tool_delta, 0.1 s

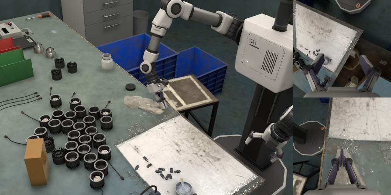R 126 1009 1294, 41 80 -43, -74 1 -68, 2. L 452 850 838, -21 94 27, 81 32 -50, 96. Camera 1060, 2 59 80, 100 -4 0

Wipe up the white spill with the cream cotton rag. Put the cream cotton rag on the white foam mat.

R501499518500497500499 L500500500500500500500
